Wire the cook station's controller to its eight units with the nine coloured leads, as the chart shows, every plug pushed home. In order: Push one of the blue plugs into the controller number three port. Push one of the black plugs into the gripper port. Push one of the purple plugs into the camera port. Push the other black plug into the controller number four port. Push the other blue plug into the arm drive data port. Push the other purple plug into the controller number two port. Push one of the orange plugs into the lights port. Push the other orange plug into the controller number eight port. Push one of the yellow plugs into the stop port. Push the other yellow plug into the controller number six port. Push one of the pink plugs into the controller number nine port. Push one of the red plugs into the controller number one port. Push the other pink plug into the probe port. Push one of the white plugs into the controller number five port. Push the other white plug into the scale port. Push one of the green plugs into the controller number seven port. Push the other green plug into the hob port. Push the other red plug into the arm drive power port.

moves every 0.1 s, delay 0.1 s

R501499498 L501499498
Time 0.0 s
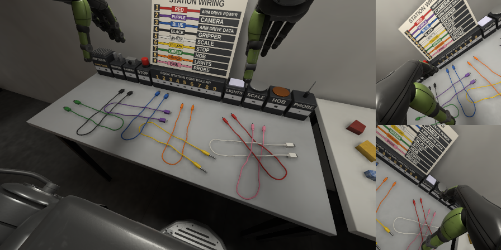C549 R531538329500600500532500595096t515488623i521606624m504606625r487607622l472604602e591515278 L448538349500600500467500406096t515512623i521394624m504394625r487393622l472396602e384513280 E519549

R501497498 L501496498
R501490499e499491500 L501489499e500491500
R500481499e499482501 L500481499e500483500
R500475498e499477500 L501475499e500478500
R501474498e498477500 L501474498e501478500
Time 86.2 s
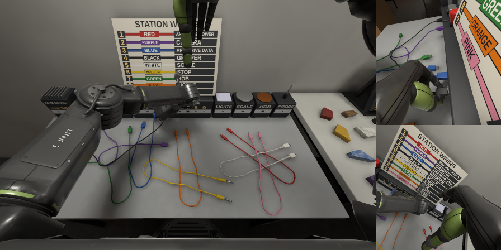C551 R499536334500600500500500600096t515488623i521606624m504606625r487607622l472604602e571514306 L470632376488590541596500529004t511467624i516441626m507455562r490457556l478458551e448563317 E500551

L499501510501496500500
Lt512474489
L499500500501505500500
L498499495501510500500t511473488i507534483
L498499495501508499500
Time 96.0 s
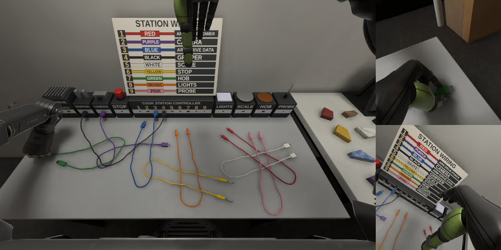C551 R499536334500600500500500600096t515488623i521606624m504606625r487607622l472604602e572513305 L343643328458591504509500600005t515468624i516441625m506455563r490458556l478458551e384565287 E500551

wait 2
Lt502489497i502511497
Lt500499500i500501500
Lt500502500i500498500
Lt500504500i499497499
Lt500507499i499492499m500500502r500501502l500501501
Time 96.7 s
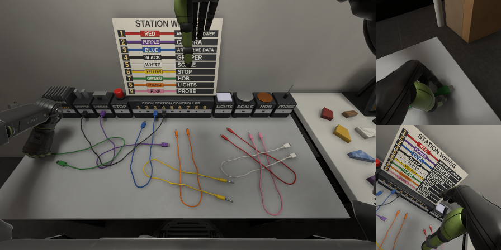C551 R499536334500600500500500600096t515488623i521606624m504606625r487607622l472604602e572513305 L343643328458590504509500600008t515470625i516439626m506455563r490458556l478458551e384565287 E500551

Lt500506500m500499504r500503503l501502505
Lt500503500m500500505r500501506l500501504
Li500499500m500502507r500500504l501502504
Lt500499500r500501503l501501504
Lm500501504r500500502l501501504
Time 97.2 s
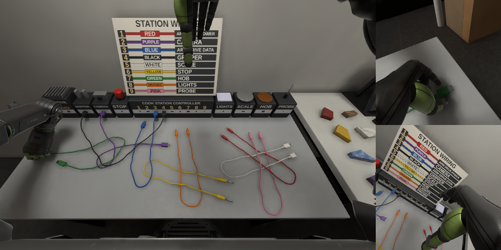C551 R499536334500600500500500600096t515488623i521606624m504606625r487607622l472604602e572513305 L343643328458590504509500600018t515476624i515431625m506456569r490460561l478460555e384565287 E500551

L501497498m500500502r500500502
L501494498m500500502r500500502
L501487498r500500502
L501478499
L501478499
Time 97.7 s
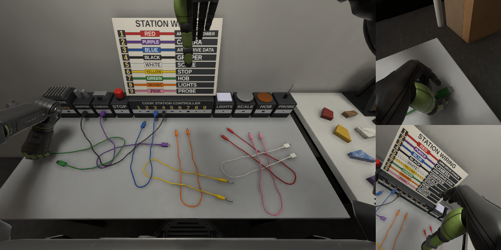C551 R499536334500600500500500600096t515488623i521606624m504606625r487607622l472604602e572513305 L343640328458590504509500600016t515475624i515431625m506457573r490460565l479461559e383564286 E500551

hold
L502497499
hold
L501498499
L507494501500503500500
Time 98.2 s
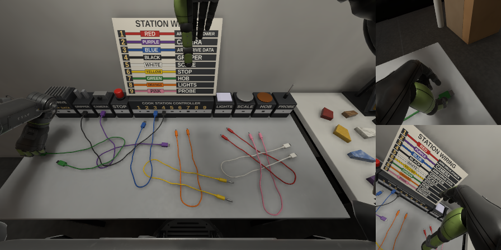C551 R499536334500600500500500600096t515488623i521606624m504606625r487607622l472604602e572513305 L343635328458590504509500600016t515475624i515431625m506457574r490460565l479461559e381561285 E500551

L518488504500508500500
L530482507500513500500
L539477510500517500500
L543474512500519500500
L545474513500520500500e500484502
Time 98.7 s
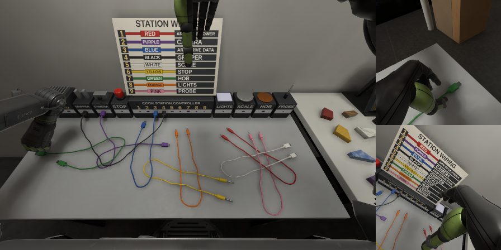C551 R499536334501600500500500600096t515488623i521606624m504606625r487607622l472604602e572513305 L355629332459591511527500596016t515475624i515431625m506457574r490460565l479461559e379556282 E500551

L546477513500521500500e503487505
L547482514500522500500
L548489514500522500500
L549495514500522500500
L549498515500522500500
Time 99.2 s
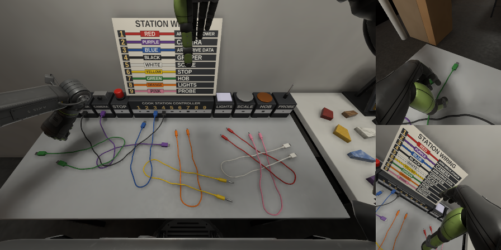C551 R499536334500600500500500600096t515488623i521606624m504606625r487607622l472604602e572513305 L380619340467591527563500578016t515475624i515431625m506457574r490460565l479461559e380550284 E500551

L550499515500523500500
L550499515500523500500
L549501515500523500500
L548506515500523500500e520500520
L547511514500522500500e523501521
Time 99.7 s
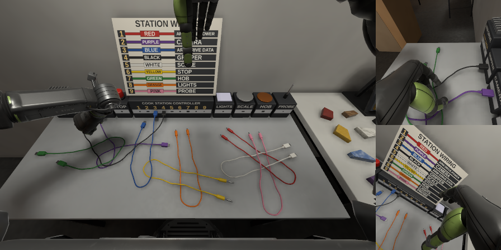C551 R499536334500600500500500600096t515488623i521606624m504606625r487607622l472604602e571513305 L407619349481591538589500545016t515475624i515431625m506457574r490460565l479461559e388550294 E500551

L547515514501521500500
L546517514501521500500
L545519515500521500500
L544521515500521500500
L538521512500518500500
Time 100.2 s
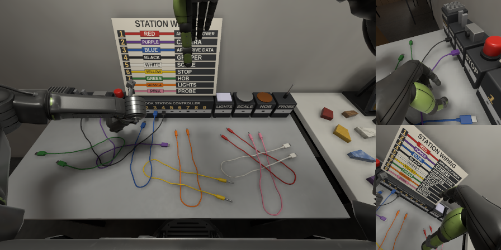C551 R499536334501600500500500600096t515488623i521606624m504606625r487607622l472604602e571513305 L432628357497591542600501506016t515475624i515431625m506457574r490460565l479461559e400553304 E500551

L528517508501513499500
L516511504501507499500
L507504501500503500500
hold
L500499499
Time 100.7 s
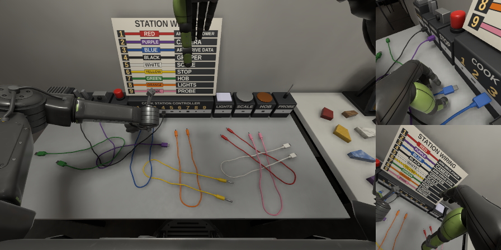C551 R499536334500600500500500600096t515488623i521606624m504606625r487607622l472604602e571513305 L445636361506591542599500485016t515475624i515431625m506457574r490460565l479461559e408558308 E500551

hold
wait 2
L499499499
hold
L500499499
hold
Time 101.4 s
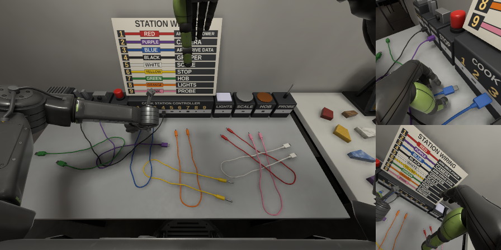C551 R499536334500600500500500600096t515488623i521606624m504606625r487607622l472604602e571513305 L445636361506591541599500485016t515475624i515431625m506457574r490460565l479461559e408558308 E500551

hold
L500502503500501500500
L498505506501502500500
L497507507501502500500
L497508507500502500500
L498510505
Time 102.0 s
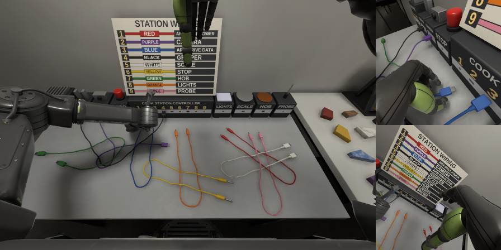C551 R499536334500600500500500600096t515488623i521606624m504606625r487607622l472604602e571513305 L444639364507591542599500483016t515475624i515431625m506457574r490460565l479461559e408559308 E500551

L499511502
L501508500
L501504500
L500502499
hold
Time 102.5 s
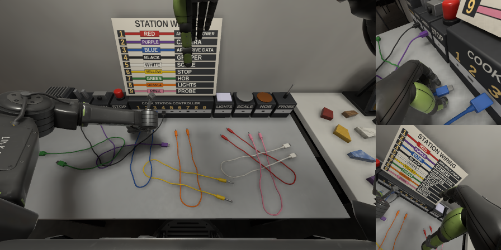C551 R499536334500600500500500600096t515488623i521606624m504606625r487607622l472604602e571513305 L444644366508591541598500482016t515475624i515431625m506457574r490460565l479461559e409562308 E500551

hold
Lt500497500i500502500
L501499499t500494499i500505499m500499498r500499498l500499498
L501498499t501491498i501508498m500500497r500500497
L501496499t500492498i501508498m500500497l501500497
Lt500493499i501507499m500500497r500500497l501500498
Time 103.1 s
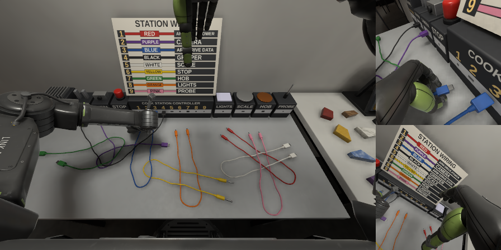C551 R499536334500600500500500600096t515488623i521606624m504606625r487607622l472604602e571513305 L444644365508591541598500482007t516468623i516437624m507457571r491460563l479460557e409562308 E500551

Lt500494499m500500497r500500497l501500498
Lt501493498i501507498m500500497l500500498
Lt501492498i501509498m500500497r499500497l500500498
L500496500t501491498m500500497l500500498
L500492500m500500497r500499498l500499498
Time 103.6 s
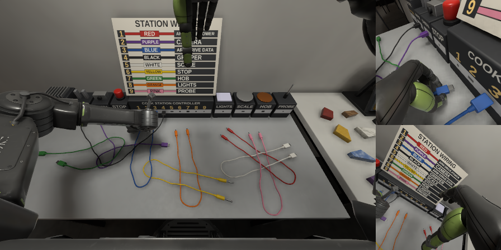C551 R499536334500600500500500600096t515488623i521606624m504606625r487607622l472604602e571513305 L444643365508591541598500482005t516467623i516439625m507457566r490460559l479461554e409561308 E500551

L498482499t501489497i501510497r500499498l500499498
L494472498t501489497i501512496m500499498
L480469497500499500500t501488497r500499499l500499499
L464471496500498500500i502513496m500499499
L455476496500497500500t501487496r500498499l500499499
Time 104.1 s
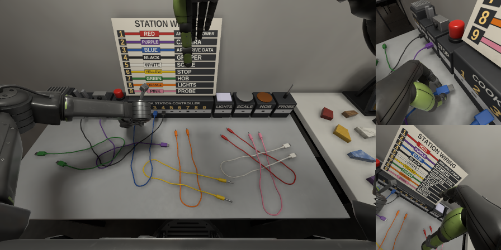C551 R499536334500600500500500600096t515488623i521606624m504606625r487607622l472604602e571513305 L437632365507591542599500483005t516467624i515439625m507456563r490459557l478459552e403555306 E500551

L452480495499497500500i502514496e470484476
L451484495499497500500t501486495i502514495
L450487496500497500500
L449492495500497501500t501485495i503515495r499499500
L449494495500497501500
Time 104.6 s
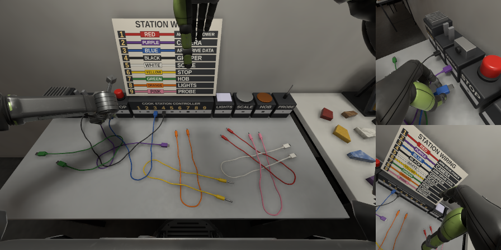C551 R499537334500600500500500600096t515488623i521606624m504606625r487607622l472604602e572514305 L410624363505591541599500489005t516467624i516439625m507455563r490457556l478458551e386549292 E500551

L449496495500497500500
L449497495499497500500t501484495i502516494
L449500495499497501500
L450503496500497501500t501483494e490499482
L450507496500497500500i503517494
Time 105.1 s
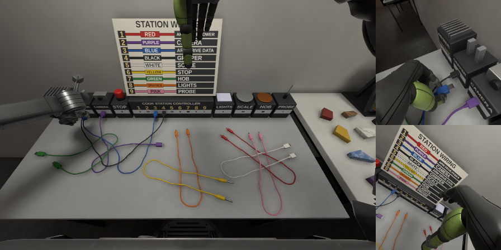C551 R499537334500600500500500600096t515488623i521606624m504606625r487607622l472604602e572514305 L382624362502592540600500494005t516467624i516439625m507455563r490457556l478458551e376549278 E500551

L450510496500497500500t502481493i503518493
L451513498500497501500
L454514502500497501500i503519493
L465512508
L478508512
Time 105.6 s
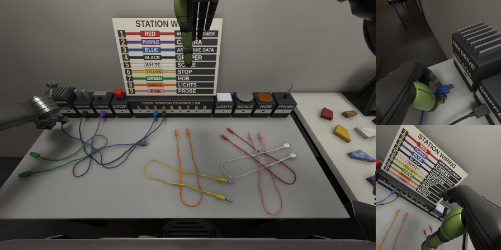C551 R499536334500600500500500600096t515488623i521606624m504606625r487607622l472604602e572513305 L356631362500592539600500500004t516466624i516439625m507455563r490457556l478458551e374551274 E500551

L490503508
hold
hold
hold
hold
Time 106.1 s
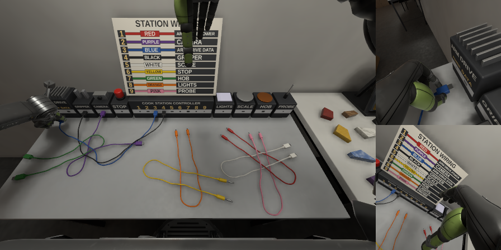C551 R499536334500600500500500600096t515488623i521606624m504606625r487607622l472604602e572513305 L351632365500592539600500500004t516466624i516439625m507455563r490457556l478458551e375553277 E500551

hold
hold
hold
hold
hold
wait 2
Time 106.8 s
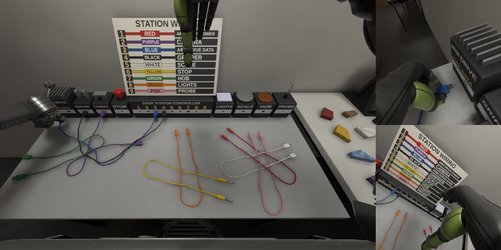C551 R499536334500600500500500600096t515488623i521606624m504606625r487607622l472604602e572513305 L351632365500592539600500500004t516466624i516439625m507455563r490457556l478458551e375553277 E500551

hold
hold
hold
hold
Lt500481493
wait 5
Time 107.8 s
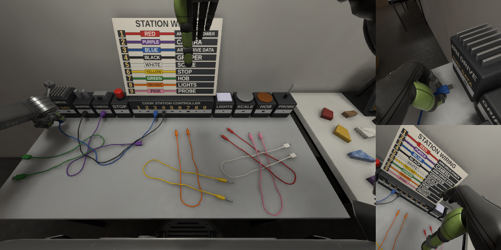C551 R499536334500600500500500600096t515488623i521606624m504606625r487607622l472604602e572513305 L351632365500592539600500500004t515466624i515439625m507455563r490457556l478458551e375553277 E500551

hold
hold
L501499503499501500500
L501499508498502500500
L502499512498502501500
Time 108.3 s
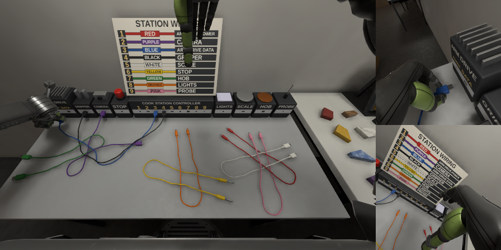C551 R499536334500600500500500600096t515488623i521606624m504606625r487607622l472604602e572513305 L351633366500592539600500499004t515466624i515439625m507455563r490457556l478458551e376553278 E500551

L501498513
L501498511499501501500
L501498508
L501498506
L501498504
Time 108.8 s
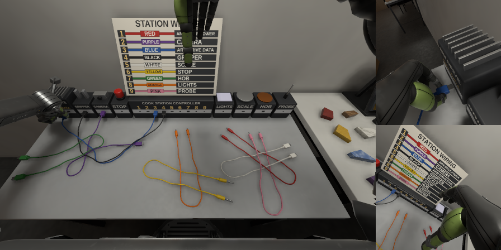C551 R499536334500600500500500600096t515488623i521606624m504606625r487607622l472604602e572513305 L352633372500593536600501497004t515466624i515439625m507455563r490457556l478458551e380554284 E500551

L501498503
L501498503
L501498502
hold
hold
